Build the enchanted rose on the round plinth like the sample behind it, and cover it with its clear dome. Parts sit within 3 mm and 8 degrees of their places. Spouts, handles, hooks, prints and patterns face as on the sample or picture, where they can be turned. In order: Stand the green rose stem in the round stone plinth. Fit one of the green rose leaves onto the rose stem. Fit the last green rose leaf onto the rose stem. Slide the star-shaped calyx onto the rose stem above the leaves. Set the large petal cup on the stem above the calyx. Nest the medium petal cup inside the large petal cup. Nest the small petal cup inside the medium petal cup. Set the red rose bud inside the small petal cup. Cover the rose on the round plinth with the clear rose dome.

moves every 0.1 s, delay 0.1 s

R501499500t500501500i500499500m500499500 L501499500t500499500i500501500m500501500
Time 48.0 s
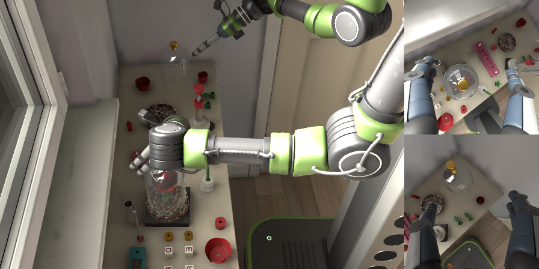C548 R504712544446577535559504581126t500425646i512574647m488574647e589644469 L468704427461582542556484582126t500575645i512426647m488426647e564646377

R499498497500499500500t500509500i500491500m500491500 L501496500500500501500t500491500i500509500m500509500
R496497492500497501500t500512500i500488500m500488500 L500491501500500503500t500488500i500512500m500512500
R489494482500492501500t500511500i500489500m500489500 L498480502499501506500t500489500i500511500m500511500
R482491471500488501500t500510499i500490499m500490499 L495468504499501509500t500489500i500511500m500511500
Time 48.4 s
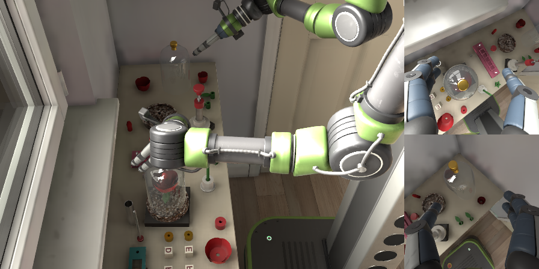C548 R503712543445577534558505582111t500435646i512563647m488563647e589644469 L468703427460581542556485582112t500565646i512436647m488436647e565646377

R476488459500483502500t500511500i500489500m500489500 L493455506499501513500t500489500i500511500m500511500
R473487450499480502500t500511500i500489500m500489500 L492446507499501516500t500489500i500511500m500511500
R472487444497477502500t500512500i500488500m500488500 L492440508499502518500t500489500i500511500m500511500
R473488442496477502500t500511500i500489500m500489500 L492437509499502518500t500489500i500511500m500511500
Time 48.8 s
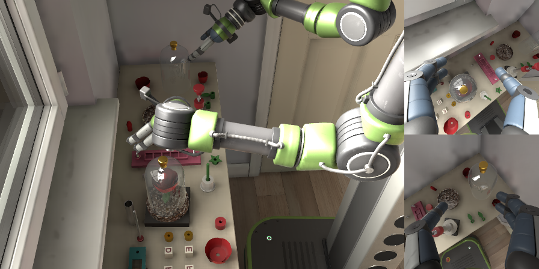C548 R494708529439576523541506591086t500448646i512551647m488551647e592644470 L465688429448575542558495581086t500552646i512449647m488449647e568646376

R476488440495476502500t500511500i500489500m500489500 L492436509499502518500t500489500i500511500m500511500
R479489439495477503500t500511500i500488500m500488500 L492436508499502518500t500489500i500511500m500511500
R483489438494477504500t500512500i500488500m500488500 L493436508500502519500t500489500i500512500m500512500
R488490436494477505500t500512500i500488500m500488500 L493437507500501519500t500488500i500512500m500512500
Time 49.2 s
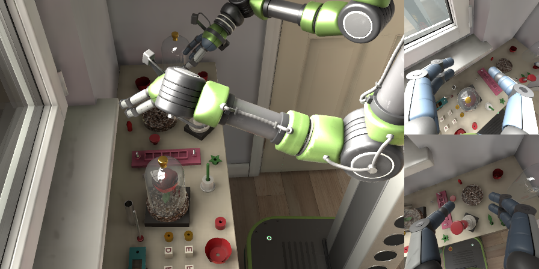C548 R486704508434575502515511598058t500461646i512537647m488537647e593645474 L462666432435563542560509580060t500539646i512462647m488462647e570646376

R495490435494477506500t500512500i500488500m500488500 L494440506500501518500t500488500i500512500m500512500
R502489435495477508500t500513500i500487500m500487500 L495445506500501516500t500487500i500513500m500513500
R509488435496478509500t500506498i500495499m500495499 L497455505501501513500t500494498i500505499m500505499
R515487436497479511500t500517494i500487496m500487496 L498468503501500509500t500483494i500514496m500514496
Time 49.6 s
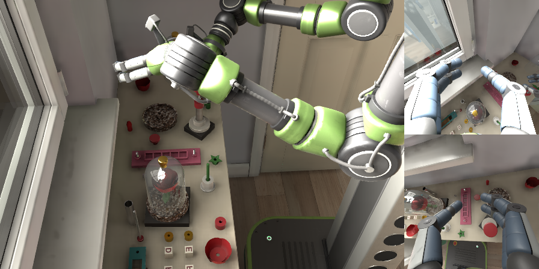C548 R483701486431570480488516598029t500476646i512523647m488523647e594645477 L459646435424549543558521579031t500524646i512476647m488476647e569646377

R520485438498479512500t500505499i500496499m500496499 L500481501500500506500t500494499i500504499m500504499
R526484440498480513500t500513496i500489497m500489497 L500491500500500503500t500487496i500510497m500510497
R530482443499480514500t500495503i500503502m500503502 L501496500t500504502i500498501m500498501
R534482445499481514500 L501499500t500507503i500496502m500496502
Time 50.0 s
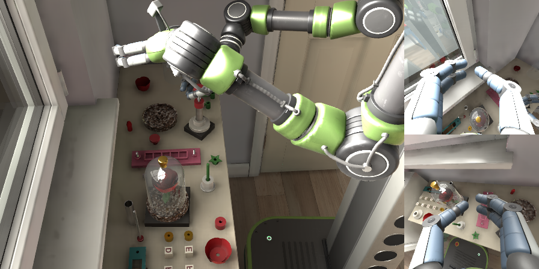C548 R490696464429559462463515592009t500488642i512514644m488514644e601643478 L458639435421543543557524579010t500512642i512485644m488485644e569646377

R538480448498481515500t500492503i500505502m500505502
R541479451498481515500 Li500497501m500497501
R542479456498482514500
R541479462498484513500
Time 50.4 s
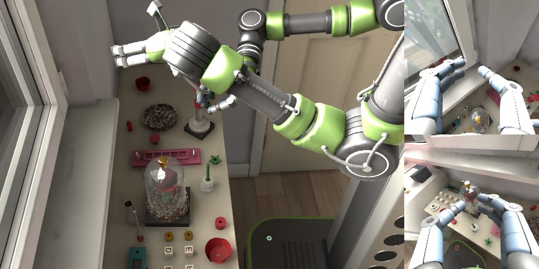C548 R502689446430547446442507581021t500480645i512519646m488519646e612640481 L458639435421543543557524579024t500521646i512480647m488480647e568646377

R535483471498487511500
R526487479498490508500
R515492488499494505500
R507496494
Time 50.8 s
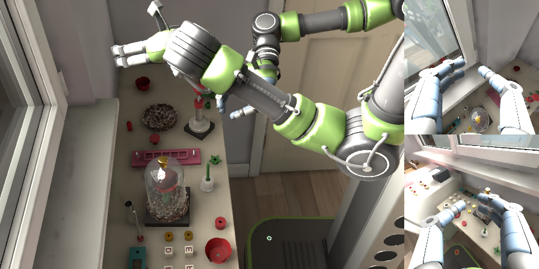C548 R513683436434538435430501572021t500480645i512519646m488519646e620637485 L458639435421543543557524579024t500521646i512480646m488480646e568646377

hold
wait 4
R502499500 L502499500
hold
L502499500
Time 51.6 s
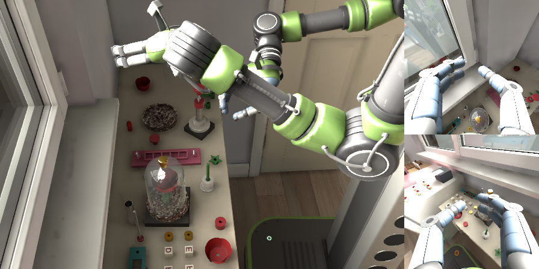C548 R514682435434537434429500571021t500480645i512519646m488519646e621636486 L458639435421543543557524579024t500521646i512480646m488480646e568646377

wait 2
B500499498
B502490488
R501500500 B505476471
B508462453
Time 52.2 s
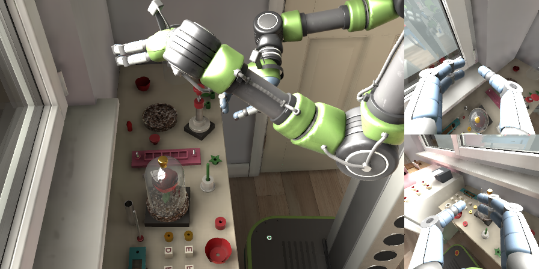C548 R514682437434537435430500571021t500480645i512519646m488519646e621636487 L459639437422543545558524578024t500521646i512480646m488480646e568646378

B509454443
B509453443
B508460452
B505473467
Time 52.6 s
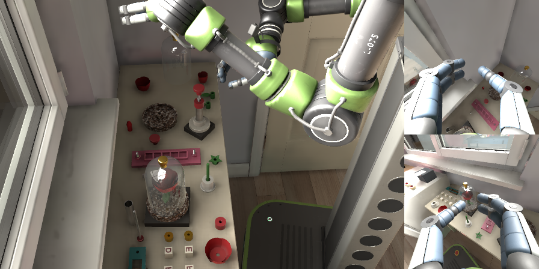C548 R513682468425537446442500581021t500480645i512519646m488519646e627636500 L459639478429544556569524568024t500521646i512480646m488480646e558646401

B502489485
hold
hold
hold
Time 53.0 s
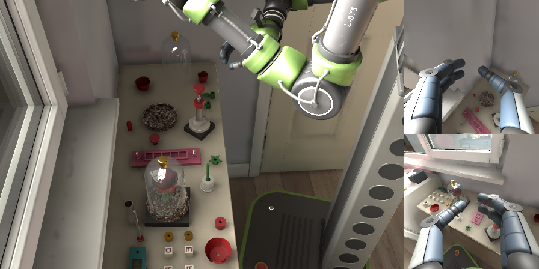C548 R516682481421536450446500584021t500480645i512519646m488519646e631636507 L461639493432543560573525564024t500521646i512480646m488480646e556646410

hold
hold
hold
hold
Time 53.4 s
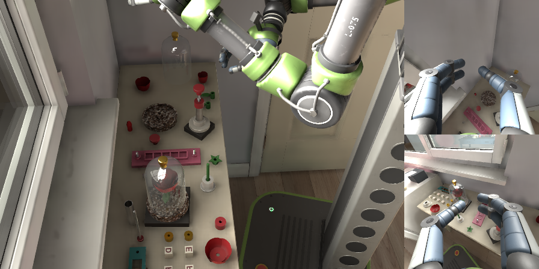C548 R515682478422537450446500584021t500480645i512519646m488519646e630636505 L460639491432543560573524564024t500521646i512480646m488480646e555646410

hold
hold
hold
hold
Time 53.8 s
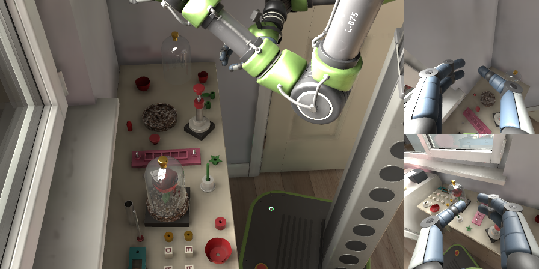C548 R515682480422537450446500584021t500480645i512519646m488519646e630636506 L461639492432543560573524564024t500521646i512480646m488480646e555646410

hold
R501501501 L501501501
R501506501e500506500 L501505501e500506500
R501512500e500513500 L501512499e500513500
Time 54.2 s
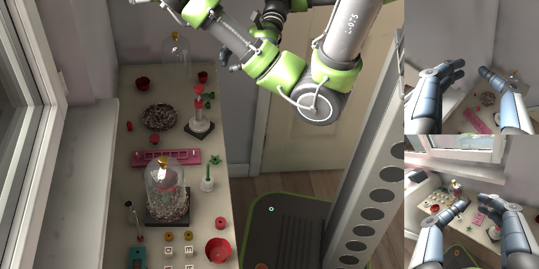C548 R515682479422537450446500584021t500480645i512519646m488519646e630636505 L461639492432543560573524564024t500521646i512480646m488480646e555646410

R501520499e500521500 L501520499e500521500
R501526499e500525500 L501526499e501525500
R501532499e499527501 L501532499e502527499
R501531500e499528500 L501531500e502527499
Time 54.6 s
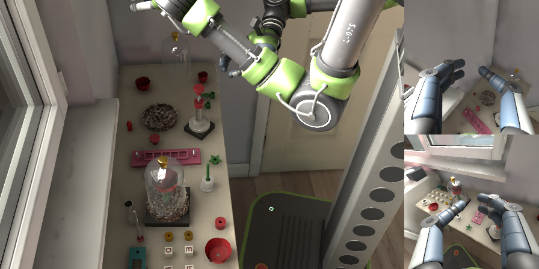C548 R515688479422537450446500584021t500480645i512519646m488519646e630642505 L461645492432543560573524564024t500521646i512480646m488480646e555652410

R501530500e499527500 L501530500e501527499
R501525500e500527500 L501525500e500527500
R500525499e500527500 L501525500e500527500
R500525499e500527500 L501525499e500527500
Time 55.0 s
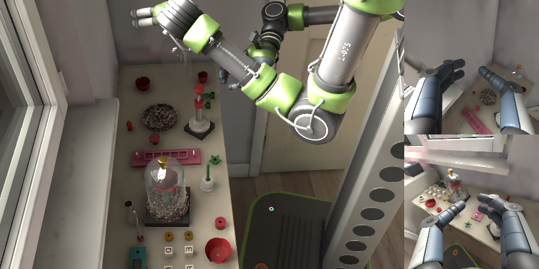C548 R515699479422537450446500584021t500480645i512519646m488519646e630651506 L461656492433543560573524564024t500521646i512480646m488480646e556661410

R501527499e500527500 L501526499e500527500
R501527500e500527500 L501526499e500527500
R501526500e500527500 L501526500e500527500
R501525500e500527500 L501525500e500527500
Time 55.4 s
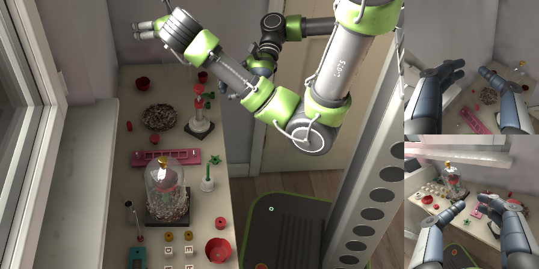C548 R515708479422537450446500584021t500480645i512519646m488519646e630661506 L461665492432543560573524564024t500521646i512480646m488480646e556670410

R501526500e500527500 L501526500e500527500
R501527500e500527500 L501527500e500527500
R501527500e500527500 L501526499e500527500
R500526500e500527500 L501526499e500527500
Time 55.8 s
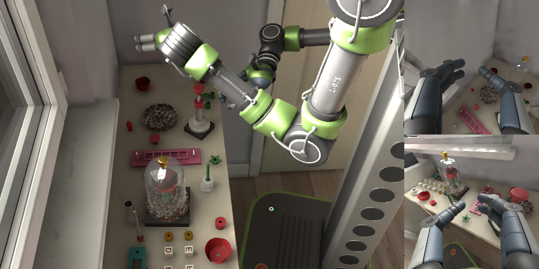C548 R515717479422537450446500584021t500480645i512519646m488519646e630670505 L461674492432543560573524564024t500521646i512480646m488480646e556679410

R500523499e501526500 L501523499e499527501
R501518499e502524500 L501518500e497525501
R501511499e502516500 L501510500e498517501
L501504500
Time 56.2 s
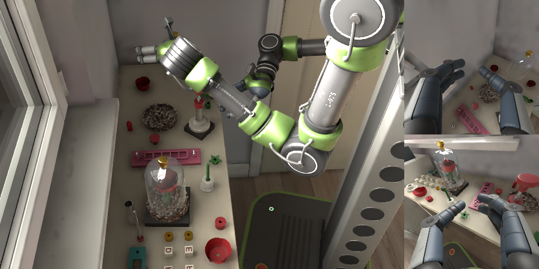C548 R515725479421537450446500584021t500480645i512519646m488519646e630679506 L461682492432543560573524564024t500521646i512480646m488480646e556688410

R501501500
hold
hold
R499501494501499499500
R497502487501498498500
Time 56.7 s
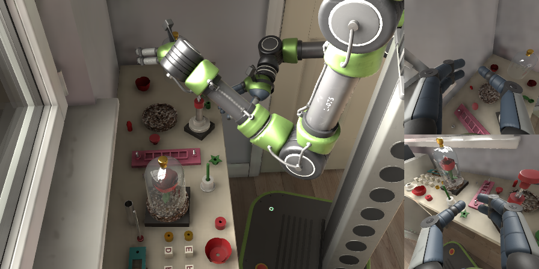C548 R515726479422537450446500584021t500480645i512519646m488519646e630681505 L461683492432543560573524564024t500521646i512480646m488480646e555690410

R494504473503495496500
R491507461505491494500
R488509449507488491500
R487510442509486489500
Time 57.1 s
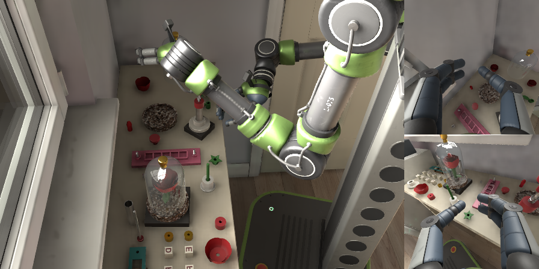C548 R513728472426541448442500582021t500480645i512519646m488519646e628682512 L461683492432543560573524564024t500521646i512480646m488480646e555690410

R486511442509486490500
R487512447508487491500
R489512461506490494500
R492510474504494496500
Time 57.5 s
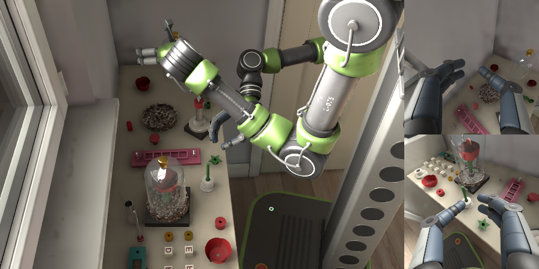C548 R508732453440555442430500572021t500480645i512519646m488519646e612687520 L461683492432543560573524564024t500521646i512480646m488480646e555690410

R496506487502497498500
hold
hold
hold
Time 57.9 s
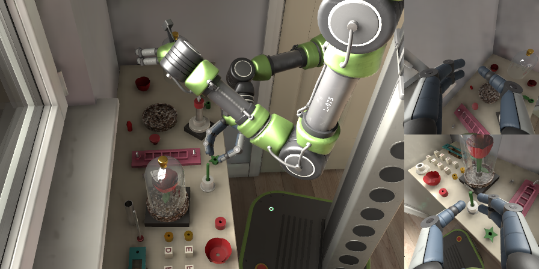C548 R506735446445559441427500568021t500480645i512519646m488519646e604689519 L461683492432543560573524564024t500521646i512480646m488480646e555690410

hold
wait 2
R500502499499500502500
R499505498497500503500
R498509496493500506500
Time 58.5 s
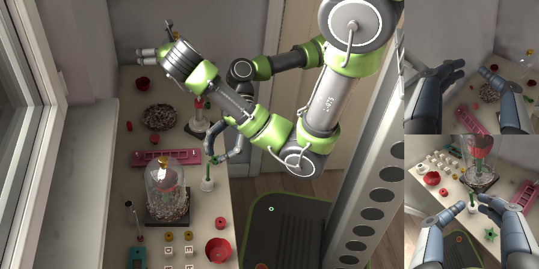C548 R506735446445558440426500568021t500480645i512519646m488519646e604689519 L461683492432543560573524564024t500521646i512480646m488480646e555690410

R496513495489500509500
R495517493486499513500
R493518492485500515500
R492517491485500514500
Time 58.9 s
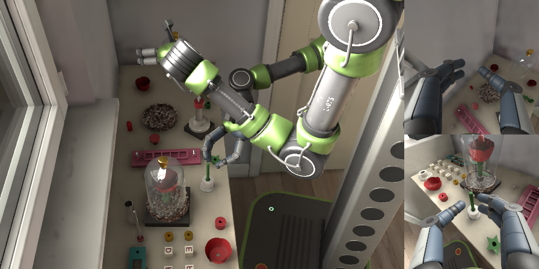C548 R504740444440544433426500567021t500480645i512519646m488519646e604689519 L461683492432543560573524564024t500521646i512480646m488480646e555690410

R492514491486500513500
R494510493489500510500
R496506495493500507500
R499502497496500504500
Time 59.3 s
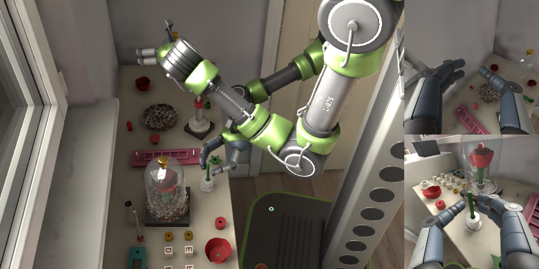C548 R501744441435524428426500567021t500480645i512519646m488519646e598690517 L461683492432543560573524564024t500521646i512480646m488480646e555690410

hold
R501500499
Rt500504500i500496500m500496500
hold
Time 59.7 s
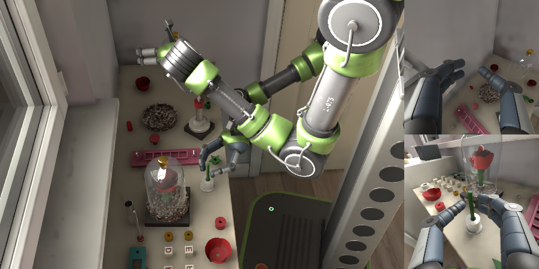C548 R501744441434521428426500567021t500480645i512519646m488519646e596690516 L461683492432543560573524564024t500521646i512480646m488480646e555690410

Rt500505500i500495500m500495500
Rt500505500i500495500m500495500
Rt500505500i500495500m500495500
Rt500505500i500495500m500495500
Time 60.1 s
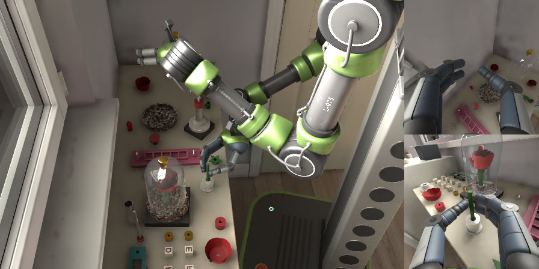C548 R501744441434521428426500567010t500486645i512513647m488513647e596690516 L461683492432543560573524564024t500521646i512480646m488480646e555690410

Rt500505500i500495500m500495500
Rt500499500i500495500m500498500
Rt500503499i500498499m500498499
Rt500507497i500496498m500496498
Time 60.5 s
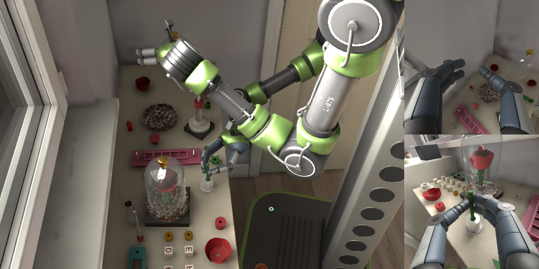C548 R501744441434521428426500567005t500487646i512509647m488510647e596690516 L461683492432543560573524564024t500521646i512480646m488480646e555690410

R501498500t500510495i500495497m500494497
R501493500t500509496
R501487500i500493497m500493497
R501479500
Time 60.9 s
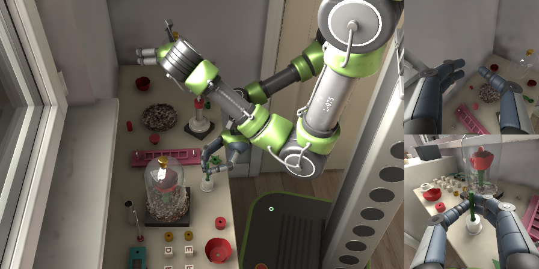C548 R501743441434521428426500567003t500490645i512510646m488510646e597690516 L461683492432543560573524564024t500521646i512480646m488480646e555690410

R500472501
R497463505
R493457511
R485455523500499500500
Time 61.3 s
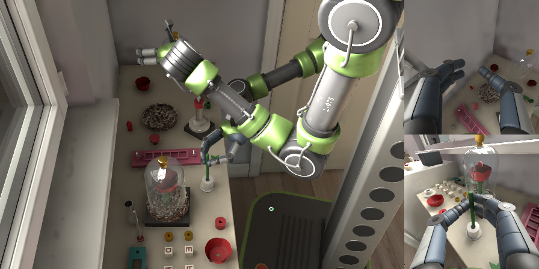C548 R500733442434521428426500567003t500490645i512510646m488510646e600690518 L461683492432543560573524564024t500521646i512480646m488480646e555690410

R477456535
R471461545
R468466550
R467472553500501501500
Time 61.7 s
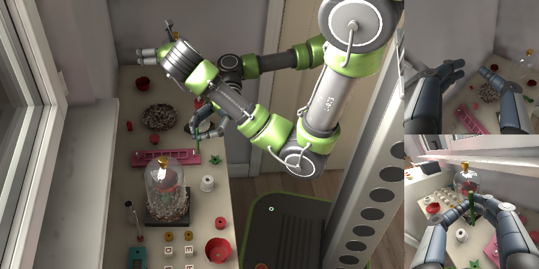C548 R493719453435521427425500566003t500490645i512510646m488510646e601690516 L461683492433543560573524564024t500521646i512480646m488480646e555690410

R468475555500503501500
R468480557500505500500
R468484558500506500500
R468492559500508500500
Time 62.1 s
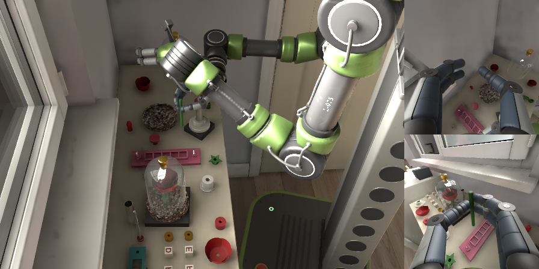C548 R482711472433521429427500569003t500490645i512510646m488510646e593690513 L461683492433543560573524564024t500521646i512480646m488480646e555690410

R468499559500510500500
R469510558500512500500
R471520555500514500500
R475533549500515500500
